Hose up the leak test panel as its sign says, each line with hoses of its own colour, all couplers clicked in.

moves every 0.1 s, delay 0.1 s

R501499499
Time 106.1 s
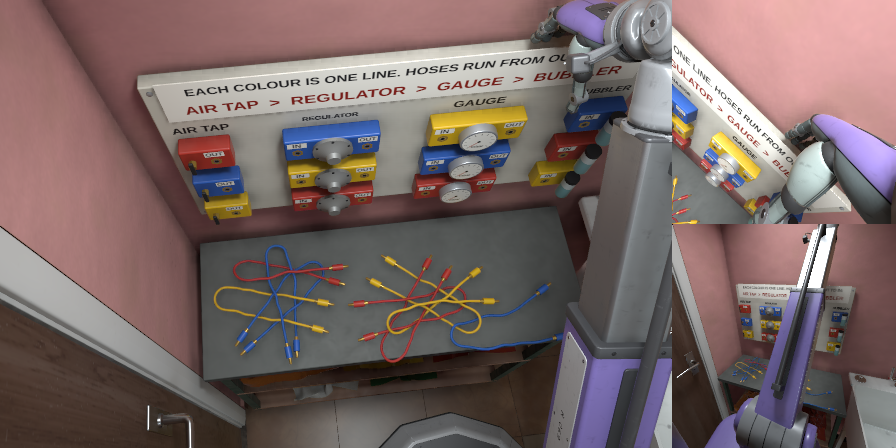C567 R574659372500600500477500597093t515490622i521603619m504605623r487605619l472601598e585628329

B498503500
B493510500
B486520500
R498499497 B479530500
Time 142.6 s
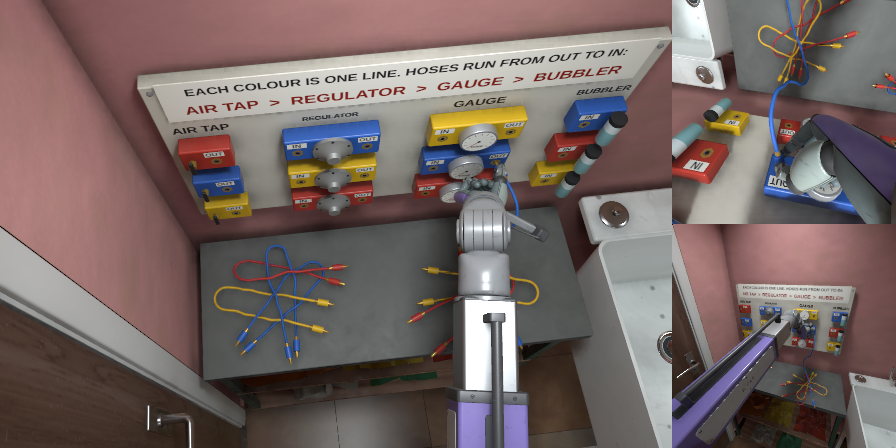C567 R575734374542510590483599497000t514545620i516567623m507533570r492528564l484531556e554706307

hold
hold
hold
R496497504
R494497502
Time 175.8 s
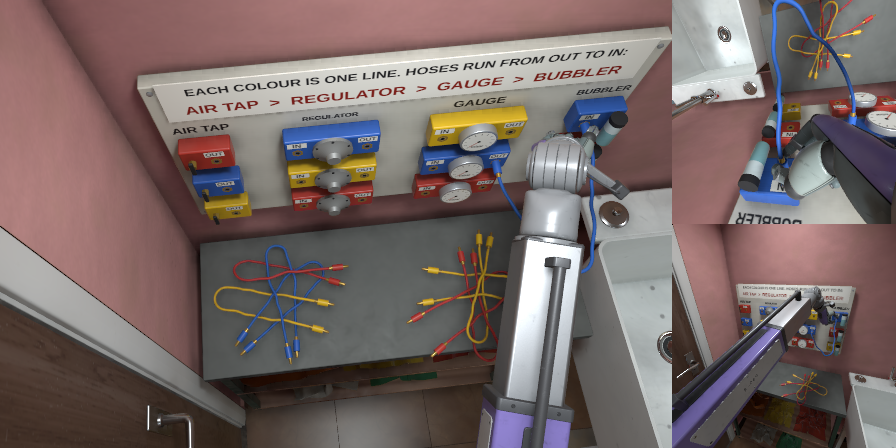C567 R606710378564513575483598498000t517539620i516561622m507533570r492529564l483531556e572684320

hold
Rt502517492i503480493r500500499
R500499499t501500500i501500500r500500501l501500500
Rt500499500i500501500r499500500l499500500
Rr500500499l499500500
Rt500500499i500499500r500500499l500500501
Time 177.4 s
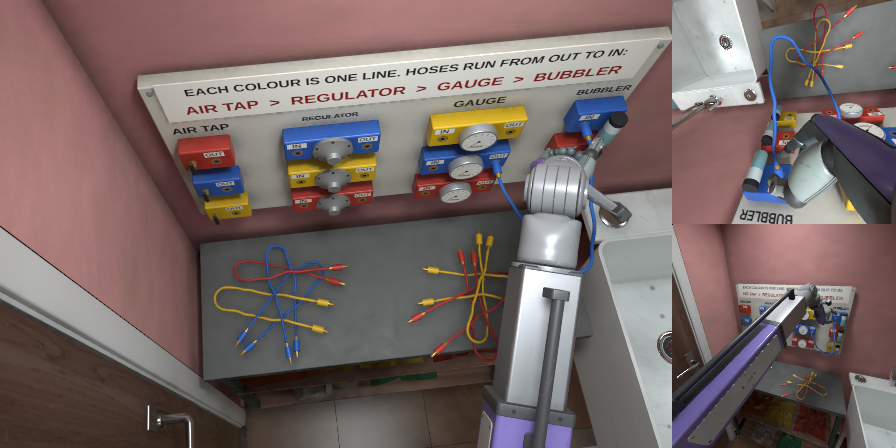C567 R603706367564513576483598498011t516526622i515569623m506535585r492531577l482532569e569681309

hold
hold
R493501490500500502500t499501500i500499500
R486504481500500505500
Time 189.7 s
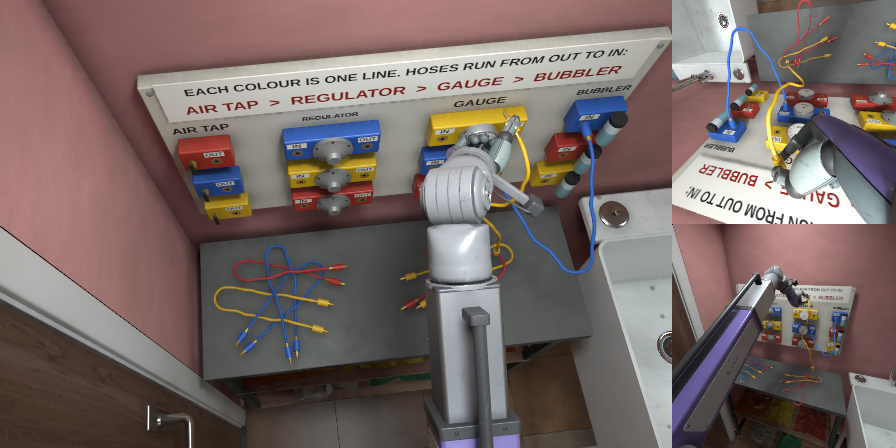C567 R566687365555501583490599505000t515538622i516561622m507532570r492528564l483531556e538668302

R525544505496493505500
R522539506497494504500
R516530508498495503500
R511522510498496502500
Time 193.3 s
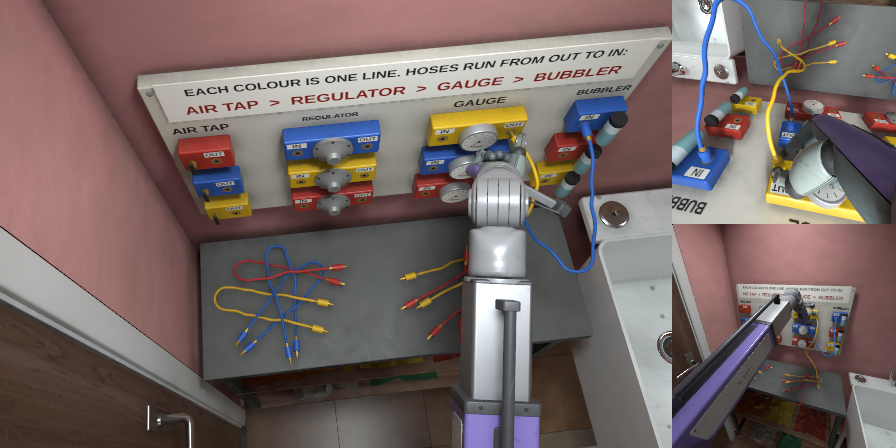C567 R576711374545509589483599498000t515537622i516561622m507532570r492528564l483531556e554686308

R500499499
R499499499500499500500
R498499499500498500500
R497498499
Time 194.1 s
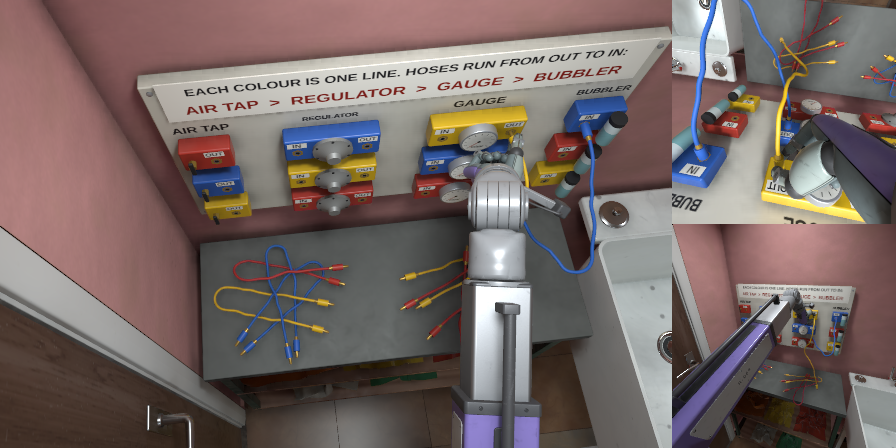C567 R575710374542509590483599498000t516538622i517562622m507532570r492528564l483531556e554686307

R500497506t500520491i503476491
Rt501522490i504472490
Rt501523489i503471489
hold
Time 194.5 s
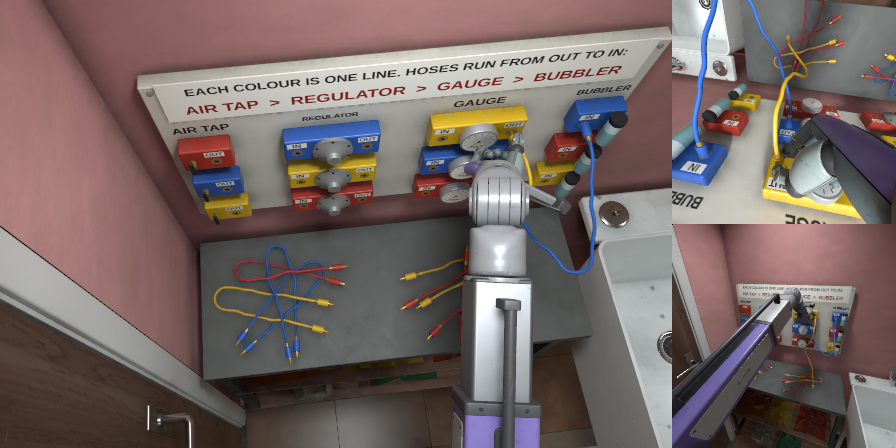C567 R575710375542509590483599498000t515540621i517563622m507532570r492528564l483531556e554686308

Ri504472489
hold
hold
hold
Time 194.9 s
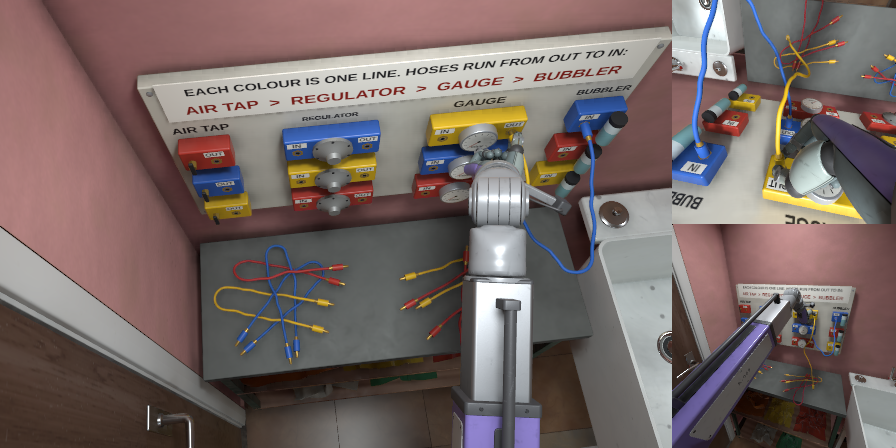C567 R575710374542509590483599498000t515540621i517563622m507532570r492528564l483531556e554686308

R497498502
R495497501
R495496502
R496496504
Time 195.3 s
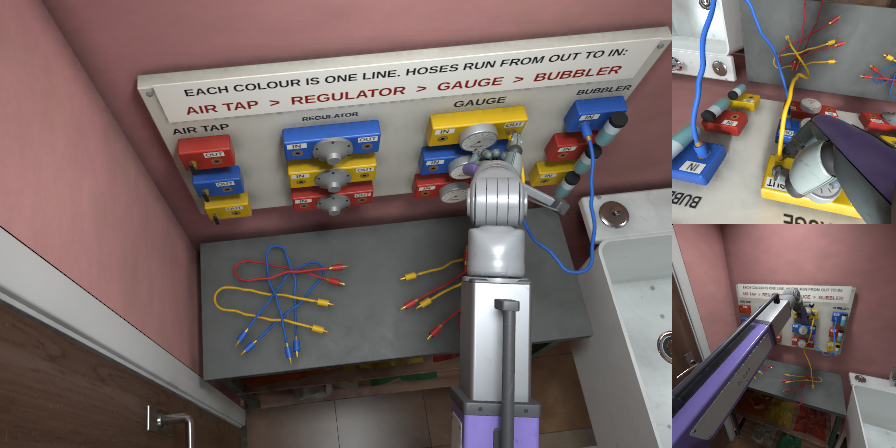C567 R574710374542509590483599498000t515539621i517563622m507532570r492528564l483531556e553686308

R498497504
R500499504t502521490i504471489
hold
hold
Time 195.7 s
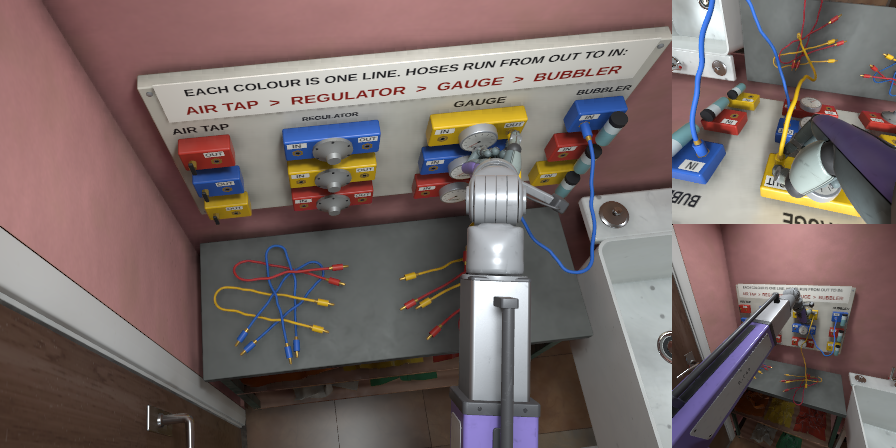C567 R574710375542509590483599498000t515540621i516563622m507532570r492528564l483531556e553685308

hold
hold
hold
hold
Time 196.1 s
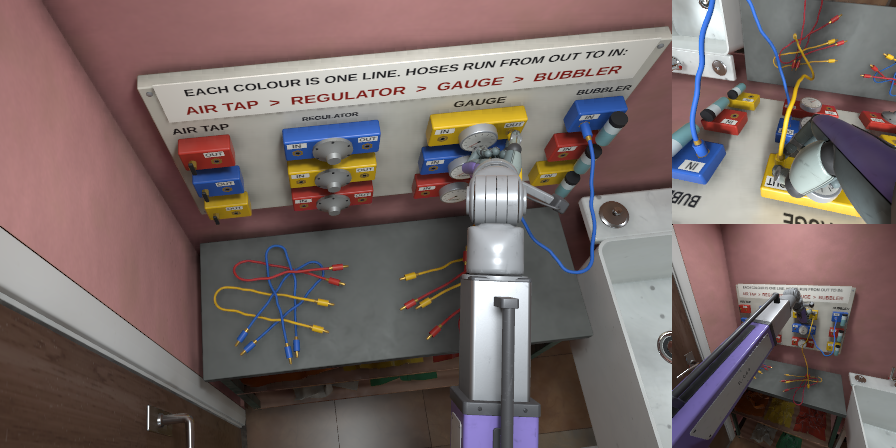C567 R574710375542509590483599498000t515540621i516563622m507532570r492528564l483531556e553685309

R500499501t501512495i502483495r500500499
R500499500t500501500i500498500r500500499
Rt500499500i500501500r499500500l500500499
R500499499r499500500l499500500
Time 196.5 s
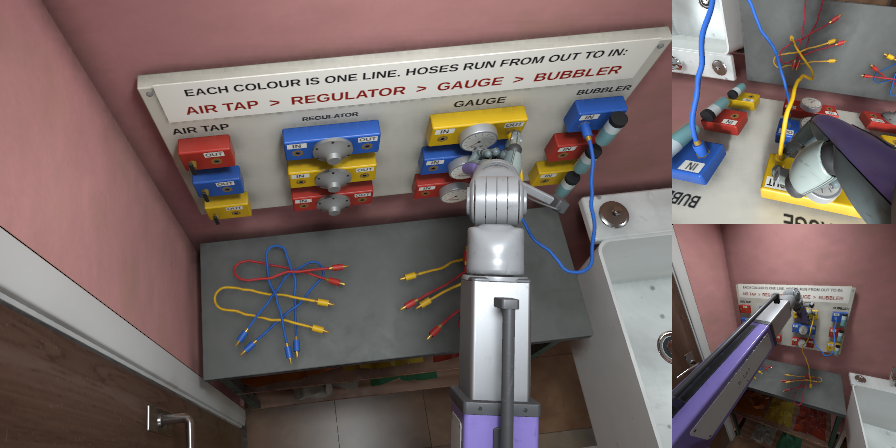C567 R574710375542509590483599498000t515539622i516565623m507532570r492528564l483531556e553686308

R501500494t500499500i501499500r500500499l500500501
R503501488500502500500t500499500i500499500r501500500l501500501
R503502486t500498500i500501500l501500500
R503502487499502500500
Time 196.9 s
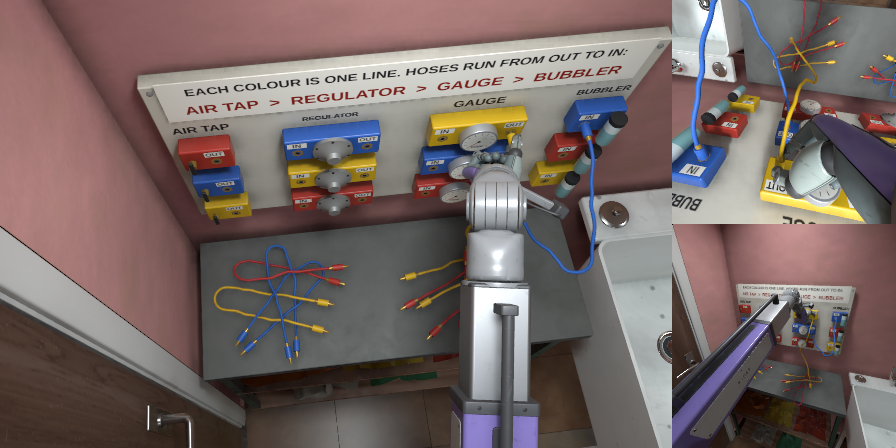C567 R574710372543509590483599498000t515538622i516566623m507532570r492528565l483531556e553686306

R502501492
R501500496500501500500t500497500i500501500m500500505r499500503l500500505
Rt500493500i499501500m500500507r499501506
Rm500502508l499501510
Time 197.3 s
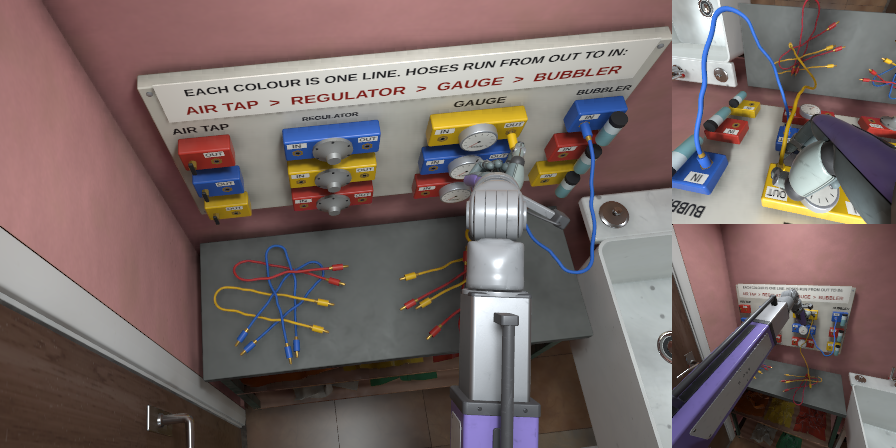C567 R575711370545509589483599498000t515535622i516567623m507532572r492528567l483530558e553687304

Rm500501505r499503506l500501506
Rt500504500i500495499m499504511r499502508l499502509
Ri501494499m499503509
Ri500496499
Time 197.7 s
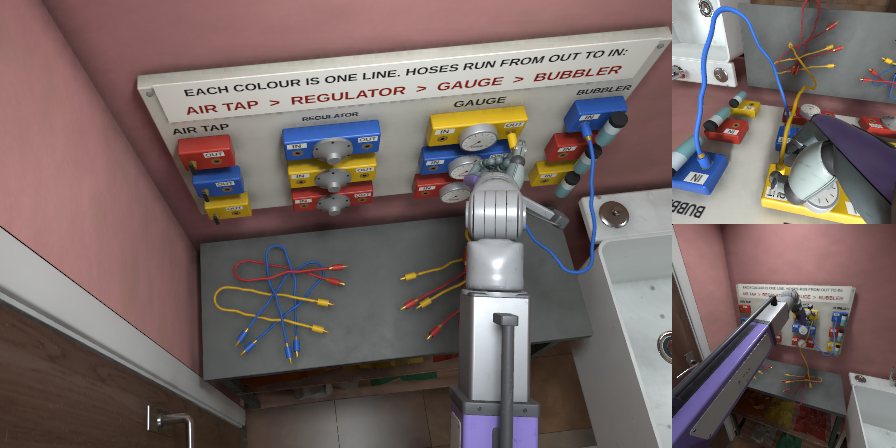C567 R575711370545509589483599498003t515532622i515565622m506535583r491531576l482532568e553687304

Rt500504500i500501500
Rl501500501
Rt500503501i500503501
Rt500503500i499507501
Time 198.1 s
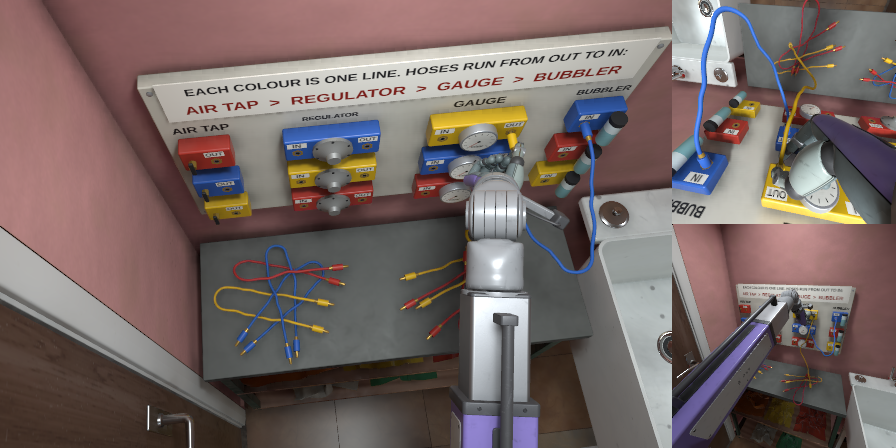C567 R575711370545509589483599498000t515537622i516564622m506537587r491531579l482532570e553687304

Rt500504500
Rt500505500
hold
Rt499504500
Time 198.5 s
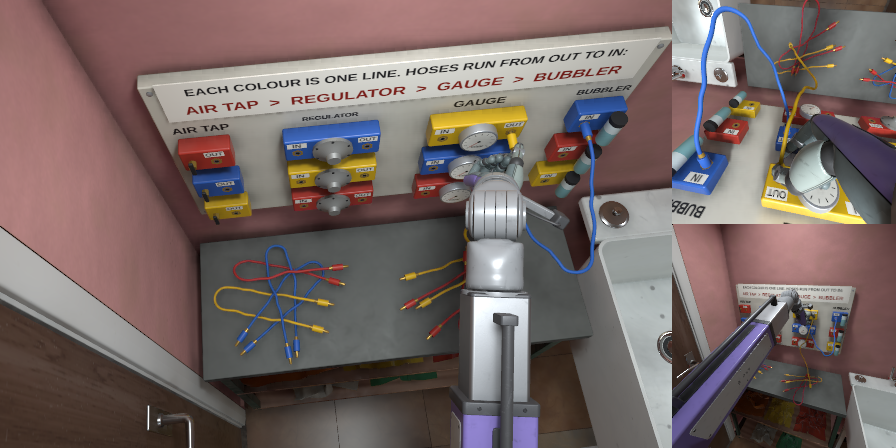C567 R575711370545509589483599498000t515540623i515570623m506537587r491531579l482532571e553687304

Rt500504498i501492499m500499498r500500498l501500499
Rm501498496r501499496l501500497
Rt500504497i501493499l501499497
Rt500504498m500498496r500499496l501499497
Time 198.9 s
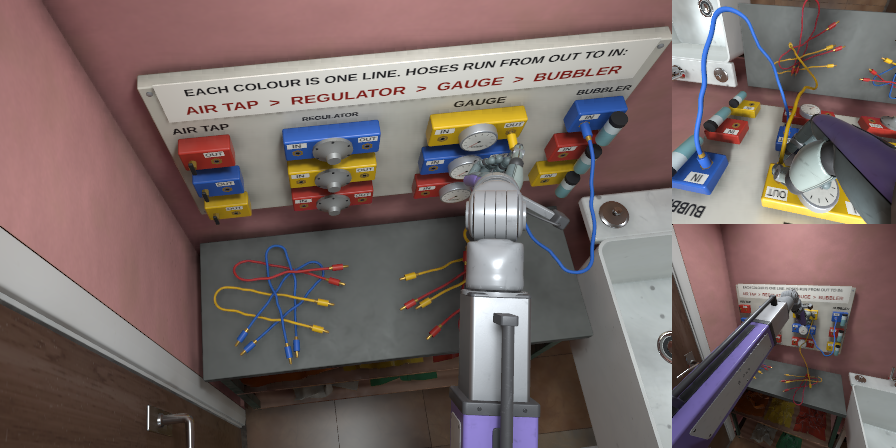C567 R575711370545509589483599498000t516541622i516563622m506537586r492531577l482532568e553687304

Rt500508497i500495499m500498496r500499496l501500497
Rt501509497i501494499m500498496r500499496
Rt501510496i501493498m500498496r500499496l501500497
Rt501511495i501492498m500498496r500499496l501500496
Rt501513495i502490498m500498496r500499496
Rm501499496r500499496l501500496
Rt501514494i502489497m501499496r500499496l501500497
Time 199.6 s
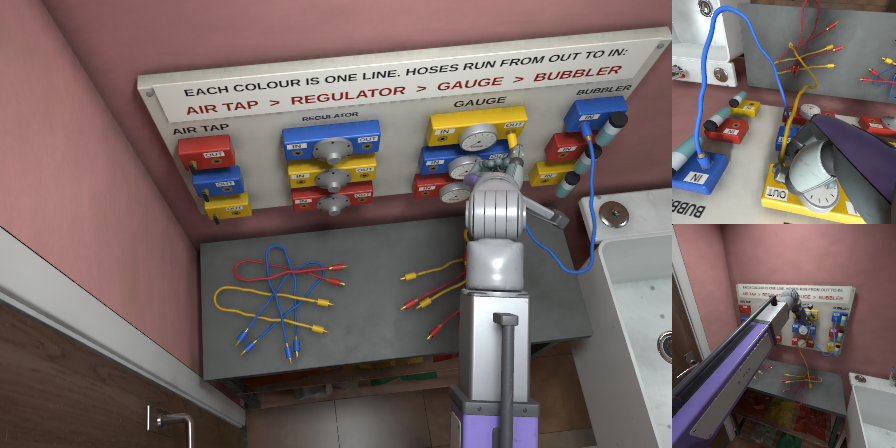C567 R575711370545509589483599498000t516542621i516561622m506535581r492529570l483531561e553687304

Rt501517494i502487497m500499496r500500496l500500497
R500498500m500499496
R500497501t501517493i502486496m500499496r500500497
R500497504t501518492i501484495m500499496r500500497
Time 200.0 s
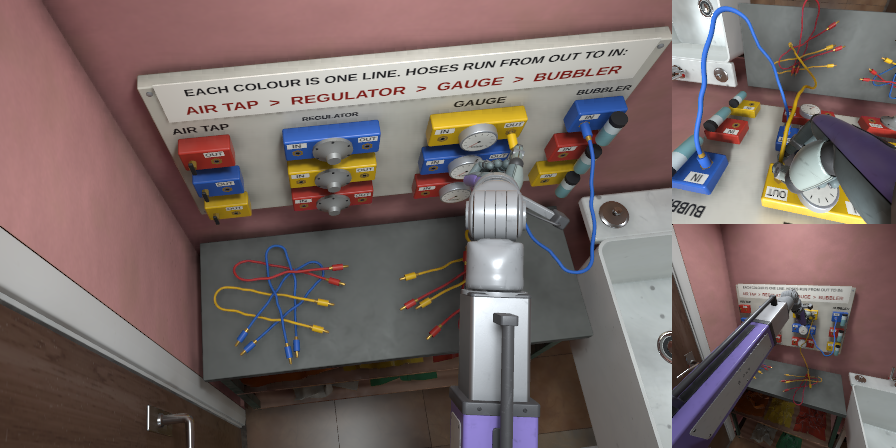C567 R575711370545509589483599498000t516543622i517561622m506535578r492528566l483531557e553687304

R500497506t501520491i502481494m500499496l501500500
R500496509t502522489i503479493m500499496
R500496511t502524488i503476492m501499496
R500497512t501525487i502475491m501499496r499501499
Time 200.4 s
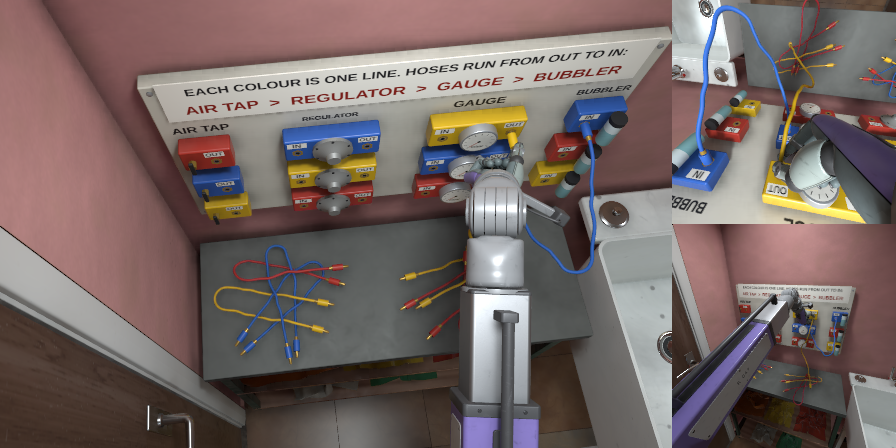C567 R575710370545509589483599498000t517544622i518561622m506534575r492528564l483531557e553686305

R500498511t500525487i498474490
R500498510t499525486m500499498
R498499511
R496501511m500499498
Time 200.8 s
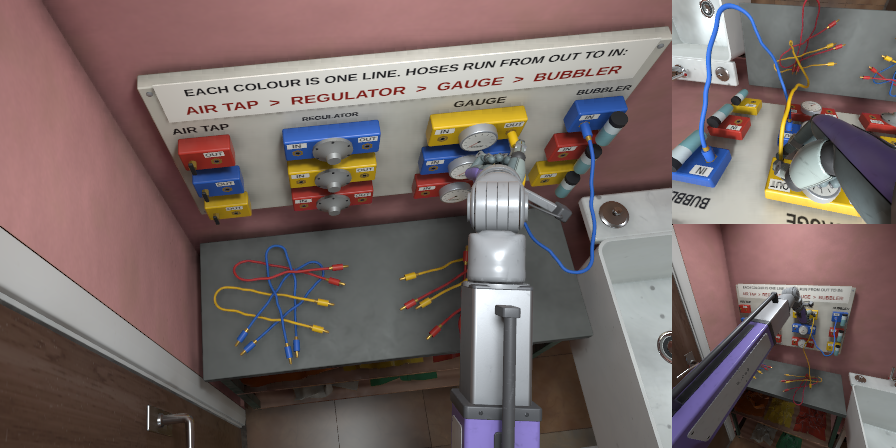C567 R575709371545510589483599498000t517546621i519561622m507533572r492529564l483531557e553685307

R496502511
hold
hold
hold
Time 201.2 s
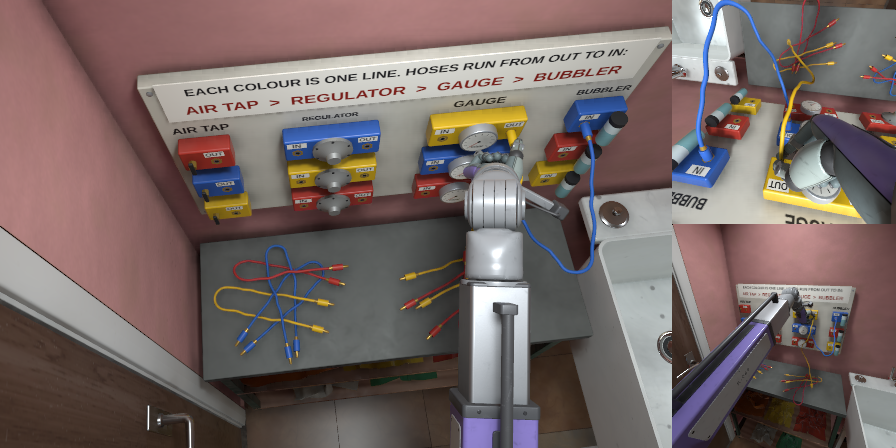C567 R575709372545510589483599498000t517546621i519561622m507533571r492529564l483531557e552685307

hold
hold
hold
R499500504
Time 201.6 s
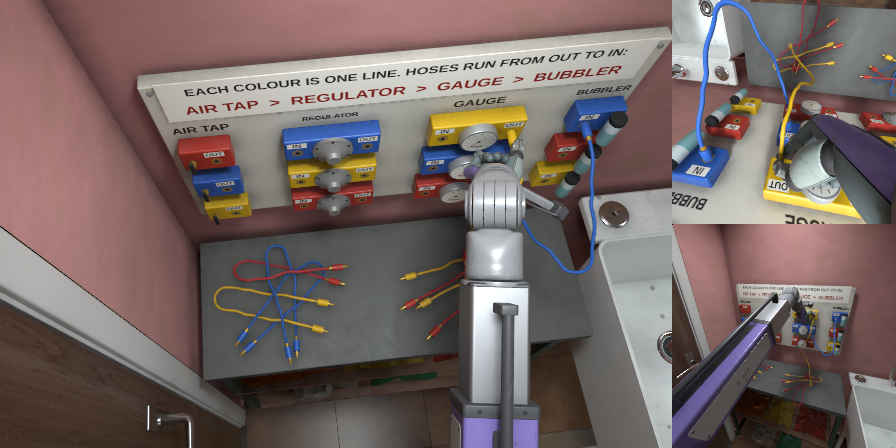C567 R575709372545510589483599498000t517546621i519561622m507533571r492529564l483531557e552685307

R500500500
R500500497
R500500495
R500500495
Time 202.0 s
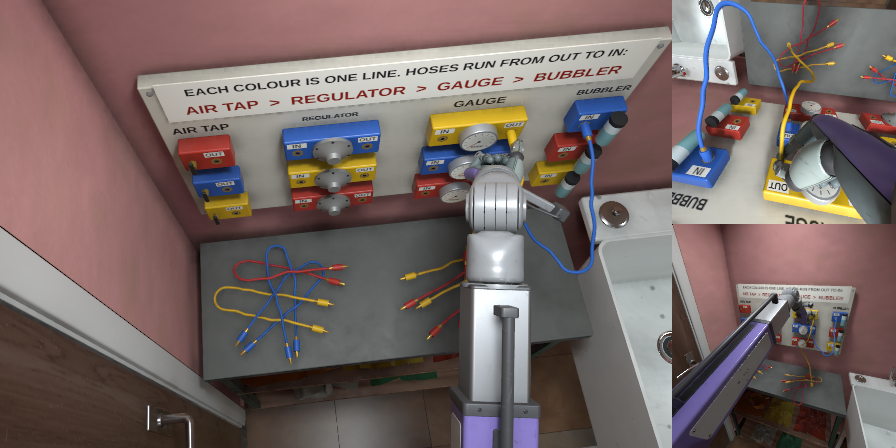C567 R575709372545509589483599498000t517546621i518561622m507533571r492529564l483531557e553685306

Ri503474490
hold
Rt503524487
hold
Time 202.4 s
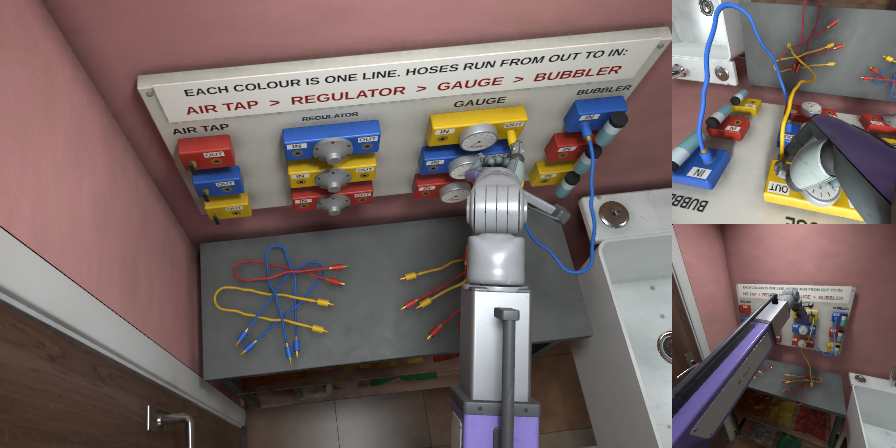C567 R575710371545509589483599498000t515546621i516561622m507533571r492529564l483531557e553686305

hold
R500499498t503516492i503480494m500500502r500500501l500500502
R500499499t501497499i501494499m500501510r500500503l500500505
R500500499t500483501i499506501m500500511r499502510l500500510
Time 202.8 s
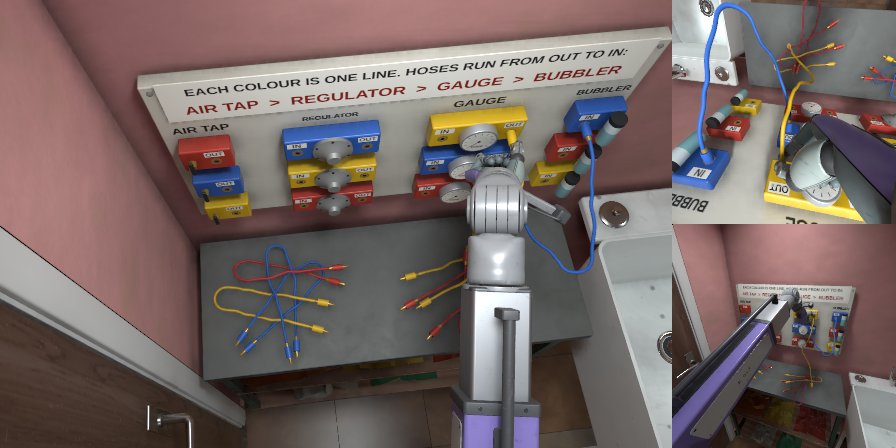C567 R575710371545509589483599498000t515546621i516561622m507533571r492529565l483531557e553686305

Rt500481501i499508501m500502512r499501507l500500508
R500501499t500484501i499509501r500501504
R500501499t500493500i500504500m500503505r500501503l500501502
R500501496t500499500i500501500r500501503l500501502
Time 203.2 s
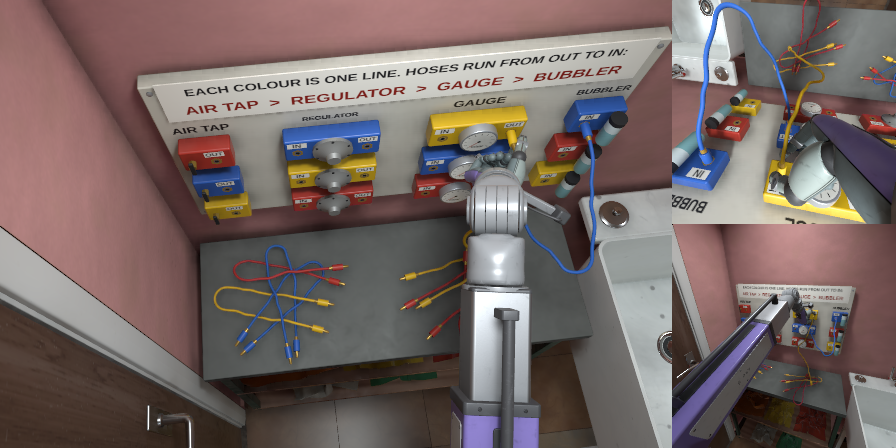C567 R575710371545509589483599498009t515528622i515568623m506535584r491530574l482531565e553686305

R499499491r500501503l500501502
R498498484l500501504
R497497478
R497491473
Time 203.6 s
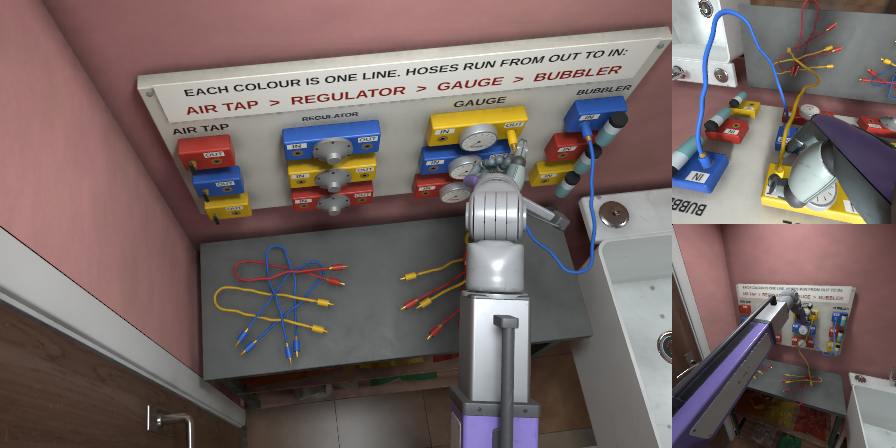C567 R574710368545509589483599498011t515526622i515569623m507537587r492531577l482532568e553686302

R498484472
R499486481
R500493492
hold
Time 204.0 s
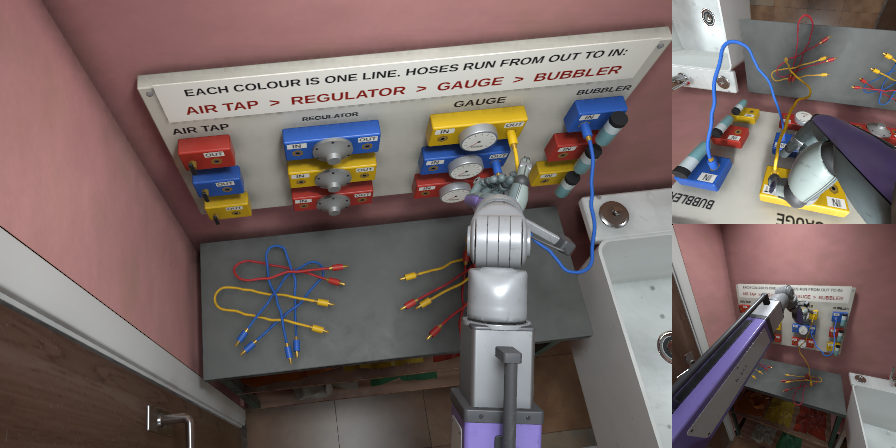C567 R573706358545509589483599498011t515526622i515569623m507537587r492531578l482532570e552683293

hold
hold
hold
R499499492500503503500t500501500i500499500
